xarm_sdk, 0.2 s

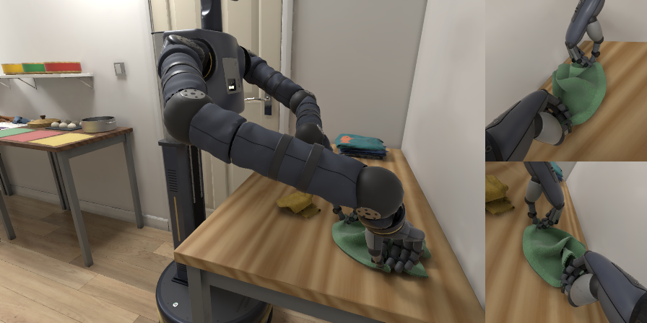R 592 -388 815, 2 3 -100, 47 88 4, 0, tips 17 47 118, 21 58 123, 4 59 123, -13 60 122, -27 62 109. L 519 -231 815, 3 -1 -100, -97 25 -3, 2, tips 16 -44 120, 21 -60 123, 4 -61 123, -12 -62 122, -28 -64 109. Base. Camera 513 -878 1172, -36 87 -32, 93 38 -2
right.set_servo_cartesian([591.9, -388.2, 815.4, 177.8, 0.4, 151.8])
right.set_gripper_position(0)
right.move_thumb(16.5, 46.9, 118.3)
right.move_index(21.3, 58.0, 123.5)
right.move_middle(3.9, 59.2, 122.7)
right.move_ring(-12.7, 60.4, 121.7)
right.move_little(-27.3, 62.3, 109.3)
left.set_servo_cartesian([518.5, -231.3, 814.6, -178.0, -0.1, -104.8])
left.set_gripper_position(14)
left.move_thumb(16.0, -44.0, 120.0)
left.move_index(20.7, -60.3, 123.4)
left.move_middle(4.1, -60.8, 123.4)
left.move_ring(-12.5, -61.8, 121.5)
left.move_little(-28.1, -64.2, 109.3)
base.move(0.0, 0.0, 0.0)

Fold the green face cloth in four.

right.set_servo_cartesian([592.7, -386.4, 812.1, 177.9, 0.3, 151.9])
right.move_thumb(18.4, 58.6, 112.3)
right.move_index(20.4, 46.4, 119.3)
right.move_middle(4.4, 54.8, 121.7)
right.move_ring(-12.7, 58.1, 121.6)
right.move_little(-27.6, 60.0, 109.3)
left.set_servo_cartesian([519.4, -231.6, 811.5, -178.2, 0.1, -104.6])
left.set_gripper_position(0)
left.move_thumb(18.8, -61.5, 112.1)
left.move_index(20.0, -48.5, 120.0)
left.move_middle(4.1, -55.9, 121.8)
left.move_ring(-12.5, -59.3, 121.5)
left.move_little(-27.1, -61.8, 109.3)
base.move(-0.1, 0.0, 0.0)
